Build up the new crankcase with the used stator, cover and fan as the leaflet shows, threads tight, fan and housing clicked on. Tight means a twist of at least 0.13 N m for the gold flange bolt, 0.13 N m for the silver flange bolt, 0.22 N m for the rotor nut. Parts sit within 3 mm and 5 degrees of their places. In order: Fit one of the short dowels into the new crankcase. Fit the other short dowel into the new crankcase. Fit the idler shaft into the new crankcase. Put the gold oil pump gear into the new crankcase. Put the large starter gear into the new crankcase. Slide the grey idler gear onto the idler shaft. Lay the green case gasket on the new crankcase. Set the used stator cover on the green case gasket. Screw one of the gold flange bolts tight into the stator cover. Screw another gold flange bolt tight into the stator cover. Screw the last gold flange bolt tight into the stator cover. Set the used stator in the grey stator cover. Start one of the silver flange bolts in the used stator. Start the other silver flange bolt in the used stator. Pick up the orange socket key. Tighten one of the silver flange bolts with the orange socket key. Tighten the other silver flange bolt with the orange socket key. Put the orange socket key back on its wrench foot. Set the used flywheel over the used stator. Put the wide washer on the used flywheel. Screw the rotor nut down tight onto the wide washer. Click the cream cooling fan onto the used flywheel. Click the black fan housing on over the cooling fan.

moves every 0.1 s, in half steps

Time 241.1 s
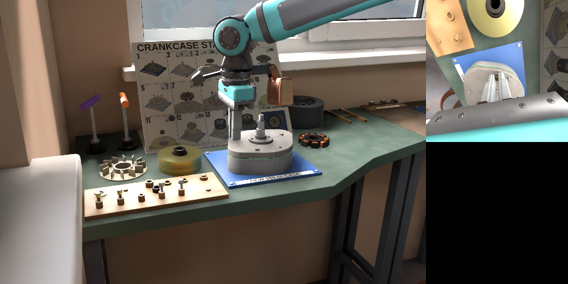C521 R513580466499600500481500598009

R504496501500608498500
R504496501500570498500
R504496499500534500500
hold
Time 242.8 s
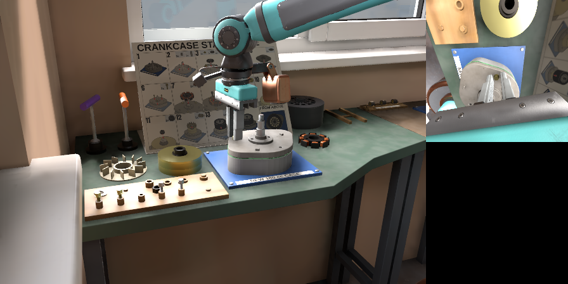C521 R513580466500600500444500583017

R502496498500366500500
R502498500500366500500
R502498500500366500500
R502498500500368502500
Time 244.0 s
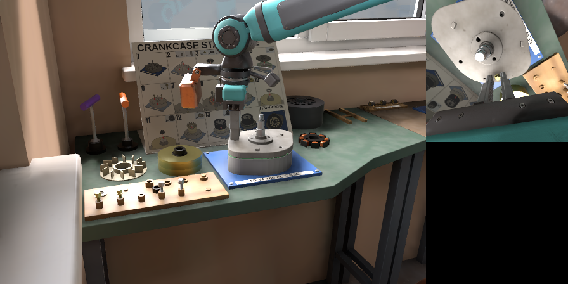C521 R513580466501600500495500400017

R502498498498368500500
R502498500498368500500
R502496500498366500500
R502496500500366500500
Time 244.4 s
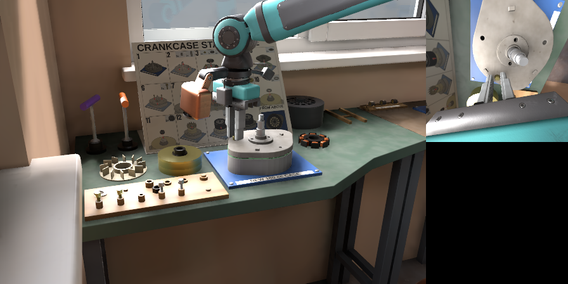C521 R513580466500600500571500429017

R502498498500366500500
R500498498500376500500
R500498498500394500500
R502498500500416500500
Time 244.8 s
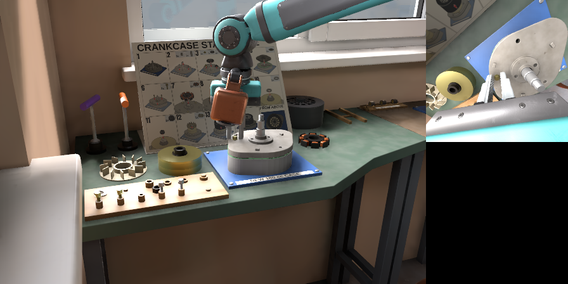C521 R513580466500600500600500499017

R502498500500436500500
R502498500500458500500
R502498498500478500500
R502498498
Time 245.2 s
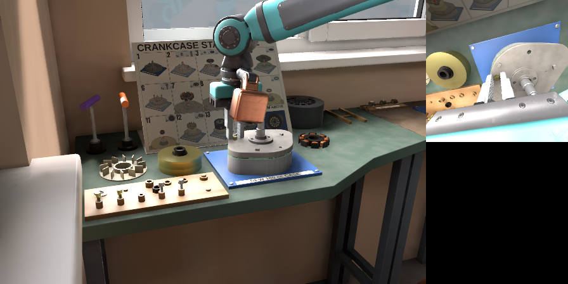C521 R513580466500600500595500530017

hold
R502498498500500500483
hold
hold
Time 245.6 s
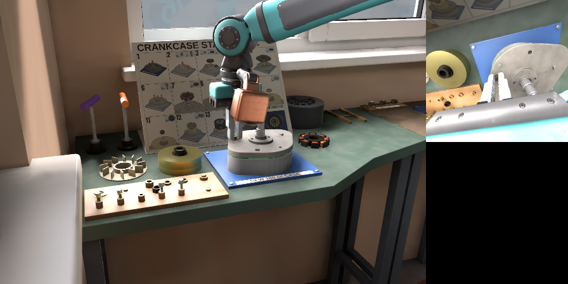C521 R513580466500600500595500531009

hold
R502498500500520500500
R502498500500554500500
R502498500500590500500
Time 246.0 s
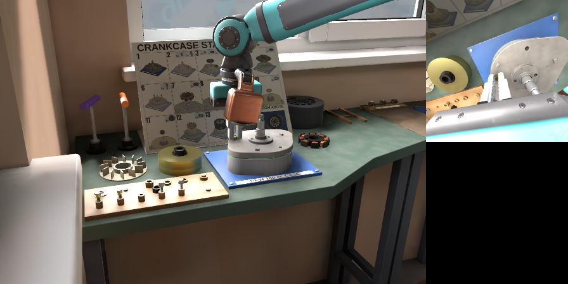C521 R513580466500600500599500512009

R502498500500616500500
R502498500500628500500
R502498500500632500500
R502498500500632500500
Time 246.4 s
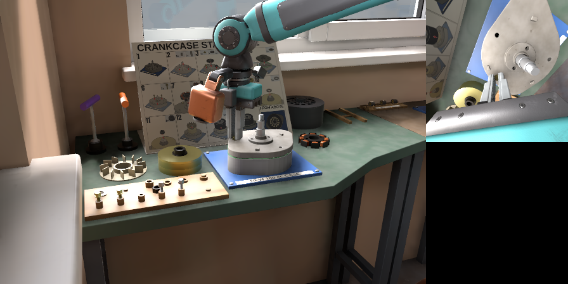C521 R513580466500600500578500438009

R502498500500634500500
R502498500500634500500
R502498500502634500500
R500498500502632500500
